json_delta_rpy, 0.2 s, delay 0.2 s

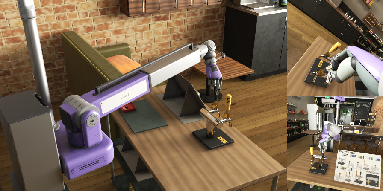R 829 4 1058, 0 0 -100, -35 -94 0, 21, tips 16 28 122, 24 64 123, 6 64 122, -8 28 65, -17 31 57. Base. Camera -367 -1189 1886, 47 76 -46, 84 -54 -4

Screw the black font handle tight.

{"arm": {"position": {"x": -0.1, "y": 0.1, "z": -0.2}, "rotation": {"roll": 0.0, "pitch": 0.0, "yaw": 21.9}, "grip": 0.26, "thumb": {"thumb_x": 0.2, "thumb_y": -2.0, "thumb_z": 0.1}, "index": {"index_x": 0.2, "index_y": 2.3, "index_z": 0.3}, "middle": {"middle_x": -0.1, "middle_y": 2.5, "middle_z": 0.5}}}
